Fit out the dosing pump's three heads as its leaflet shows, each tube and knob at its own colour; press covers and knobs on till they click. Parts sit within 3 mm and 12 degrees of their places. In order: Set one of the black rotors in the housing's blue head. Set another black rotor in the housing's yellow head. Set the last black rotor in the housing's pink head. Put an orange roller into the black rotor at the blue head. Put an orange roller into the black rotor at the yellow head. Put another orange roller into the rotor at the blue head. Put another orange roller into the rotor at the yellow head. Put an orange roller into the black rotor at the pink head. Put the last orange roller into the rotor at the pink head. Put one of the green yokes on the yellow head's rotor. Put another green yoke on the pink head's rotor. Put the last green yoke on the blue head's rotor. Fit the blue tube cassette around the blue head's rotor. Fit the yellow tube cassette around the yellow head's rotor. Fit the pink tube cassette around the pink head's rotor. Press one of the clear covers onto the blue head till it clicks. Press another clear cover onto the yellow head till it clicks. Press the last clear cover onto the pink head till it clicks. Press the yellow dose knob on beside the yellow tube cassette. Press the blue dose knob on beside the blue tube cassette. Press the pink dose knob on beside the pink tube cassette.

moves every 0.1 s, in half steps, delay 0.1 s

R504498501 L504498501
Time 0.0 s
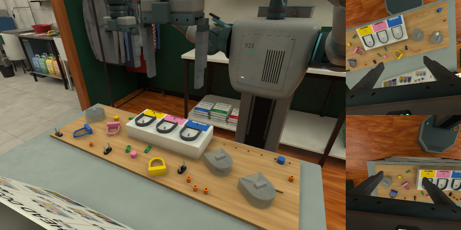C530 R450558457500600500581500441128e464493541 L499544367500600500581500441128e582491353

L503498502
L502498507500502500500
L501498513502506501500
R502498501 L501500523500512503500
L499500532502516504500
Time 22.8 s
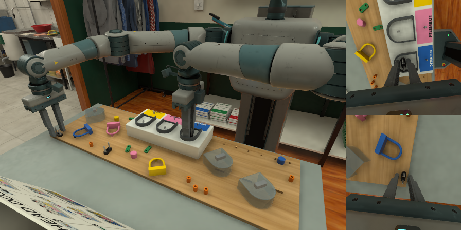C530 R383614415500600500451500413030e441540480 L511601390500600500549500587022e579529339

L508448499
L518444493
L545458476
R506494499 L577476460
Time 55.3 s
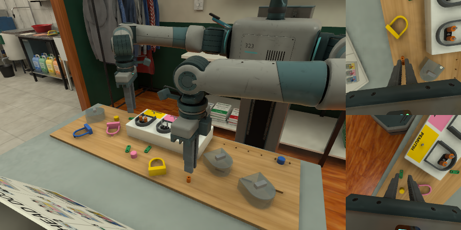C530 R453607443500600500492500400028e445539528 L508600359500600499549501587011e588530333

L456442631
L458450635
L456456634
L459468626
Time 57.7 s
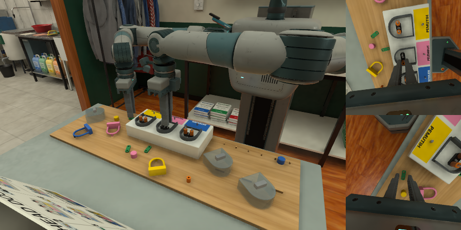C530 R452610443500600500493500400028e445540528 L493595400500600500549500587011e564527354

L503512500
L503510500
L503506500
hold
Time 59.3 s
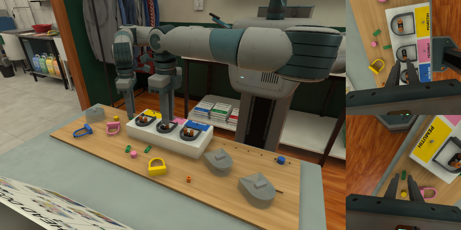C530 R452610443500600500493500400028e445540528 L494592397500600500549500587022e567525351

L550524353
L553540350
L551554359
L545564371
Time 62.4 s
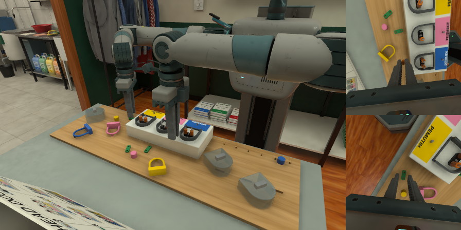C530 R452610443500600500493500400028e445540528 L496591384500600499549500587011e572525347

L451472628
L467496592
L481512556
L493516522
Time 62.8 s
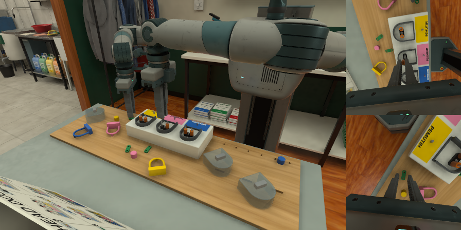C530 R452610444500600500493500400028e445540528 L488589402501600499549500587011e561523358

hold
hold
hold
hold
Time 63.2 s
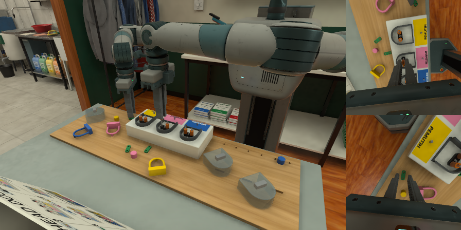C530 R452610443500600500493500400028e445540528 L488590403500600500549500587011e560524359

L503500500
L503502500
L503506500
L504508501
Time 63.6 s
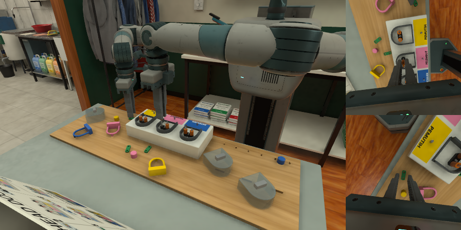C530 R452610443500600500493500400028e445540528 L488590403500600500549500587011e560524359

L504510501
L503512500
L503512500
L503512500
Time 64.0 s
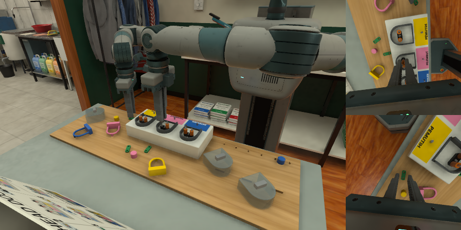C530 R452610443500600500493500400028e445540528 L488593403500600500549500587011e560525359

L503510500
L503510500
L503512502
L503512502
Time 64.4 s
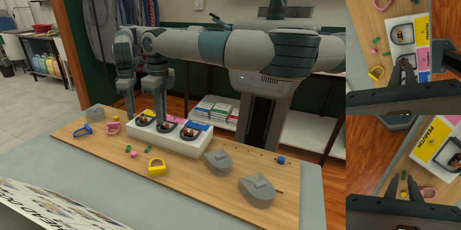C530 R452610443500600500493500400028e445540528 L488595403500600500549500587011e560527358

L503512502
L503510500
L503508500
hold
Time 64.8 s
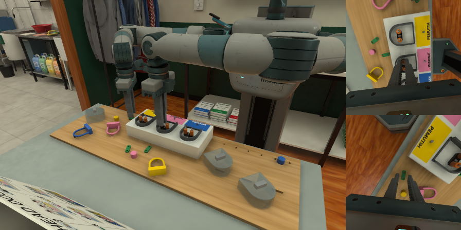C530 R452610443500600500493500400028e445540528 L488597403500600500549500587011e560528358

hold
R504508501 L503500500500500500510
R504518501 L503500500500500500508
R504524501
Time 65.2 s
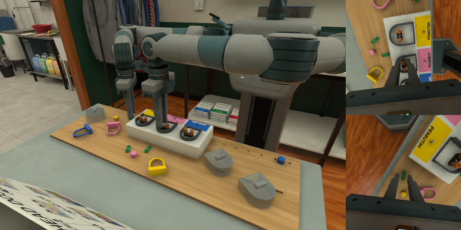C530 R452612443500600500493500400028e445540528 L488598403500600500549500587019e560528358

R503524500 L503494502
L503480502
R503506500500500500479 L506462499500504500500
L517452483500516500500
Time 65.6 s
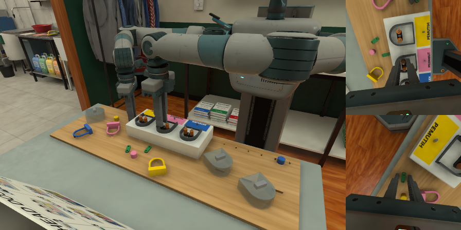C530 R452615443500600500493500400019e445541527 L488595403500600500549500587019e560527358

L535452466500534500500
L558460438500560500500
R503494500 L576468417500582500506
R504476498 L587478405500596500500
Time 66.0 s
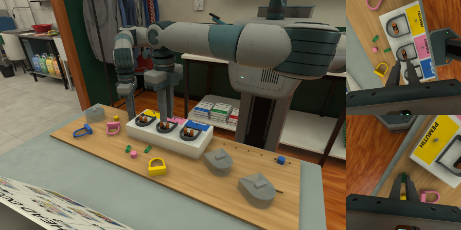C530 R452615443500600500493500400013e445541527 L496588394500600500574501567019e569524350

R508452493499502502500 L593488400500602500509
R520420473500512500500e492468467 L593494400501604498500
R533396448500524500500e485456439 L593500400500604497500
R550390415500536500500e479444403 L591508403500600497500
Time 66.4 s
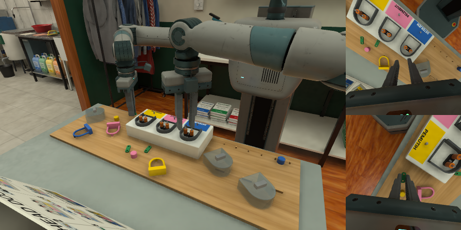C530 R455603439500600500487500401013e444537523 L512587376499600500599501511028e586526335

R562400394500544500500e481442374 L586514407498592499500
R569426385500548500500e486446361 L566522427500574500500
R569454389500548500500e493456368 L547526450500552500500
R551488421498536499500 L525520476500528497500
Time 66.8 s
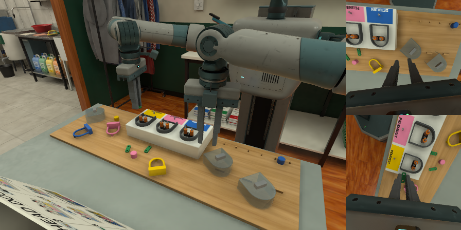C530 R465590422499600500463500407013e441529507 L523590363499600500594501467028e599530327

R530512455498522499500
R513518482 L504500501
hold
hold
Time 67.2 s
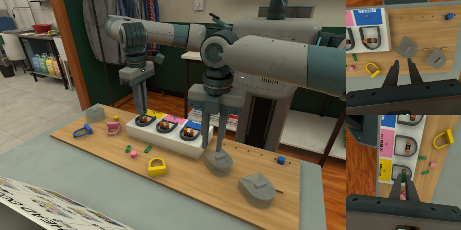C530 R469592414500600500451500413013e441526494 L525592362500600500591500459028e602532326

hold
hold
L503498500
hold
R502500501
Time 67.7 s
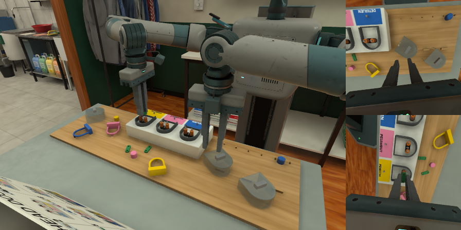C530 R470592414500600500451500413013e441527494 L525592361500600500591500460028e602532326

R503504500500498500500
R503506500
R503508500
R503508500
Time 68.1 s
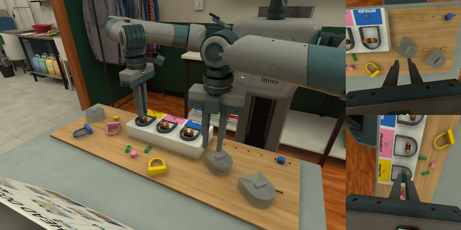C530 R470593414500600500452500412013e441527494 L525592361500600500591500459028e602532326

R502510501
R502510501
R503510502
R504506501
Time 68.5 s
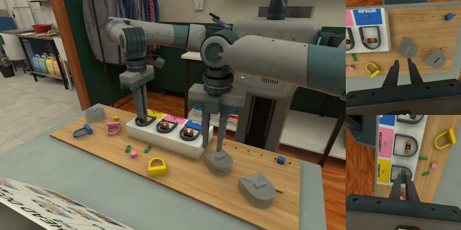C530 R469595414500600500452500412013e441528494 L525591361500600500591500459028e602532326

hold
R503500500
hold
hold
R502498501500500500510
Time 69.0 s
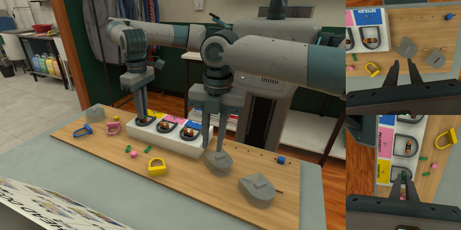C530 R470595414500600500452500412013e441528494 L525591361500600500591500459028e602532326

R502498501500500500507
hold
hold
R503488500
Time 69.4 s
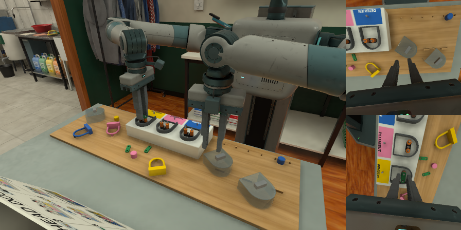C530 R469596414500600500452500412020e441529494 L525592361500600500591500460028e602532326

R503472500500502500500
R498458489500516500500
R490454473500538500500
R479466455500564500504
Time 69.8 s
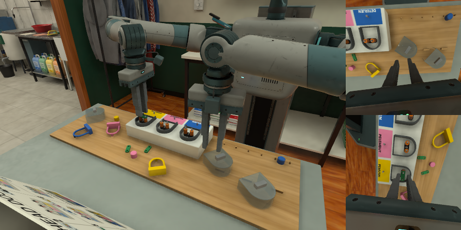C530 R469591413500600500447500415020e441527493 L525591361500600500591500459028e602532326

R469490440500584500500e506482448
R465518432500594500504
R463540428500600503500
R465564432499596502500
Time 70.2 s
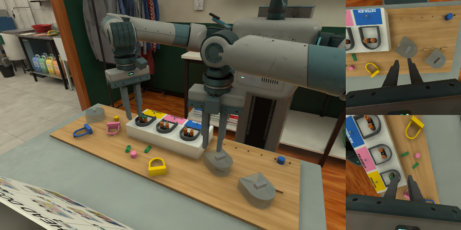C530 R462591401501600500409501458028e442525483 L525592361500600500591500460028e602532326

R469586438499588502500
R475592452499568502500
R487580471499542502500
R494556488499520502500
